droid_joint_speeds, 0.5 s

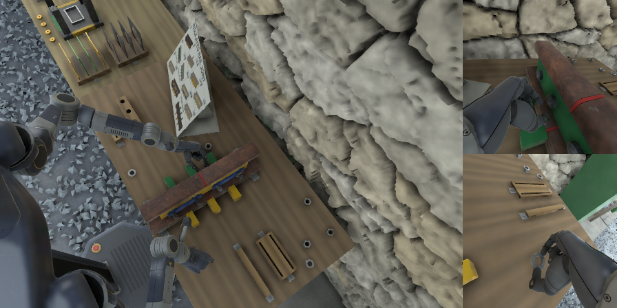R joints 76 41 -128 111 0 -92 116, 356 -215 40, 4 14 -99, 55 -83 -10, 16, tips 18 24 107, 17 67 108, 6 45 63, -10 43 56, -22 42 51. L joints 54 54 -107 81 67 -15 44, 539 71 91, 0 -71 -71, -100 -1 0, 9, tips 15 -30 124, 15 -65 126, 6 -43 74, -10 -40 66, -21 -39 60. Torso joints 669. Base. Camera 321 -341 1286, 27 30 -91, 83 -55 7

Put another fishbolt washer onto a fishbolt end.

[-0.14, 0.16, 0.78, -0.42, 0.99, 1.02, -0.66, 0.99, 0.000, 0.000, 0.000, 0.000, 0.000, 0.000, 0.000, 0.000, 0.000, 0.000, 0.000, 0.000, 0.000, 0.000, 0.000, 0.00, 0.00, 0.00, 0.01, -0.01, -0.01, 0.01, 0.90, 0.000, 0.000, 0.000, 0.000, 0.000, 0.000, 0.000, 0.000, 0.000, 0.000, 0.000, 0.000, 0.000, 0.000, 0.000, -0.002, 0.000, 0.000, 0.000]
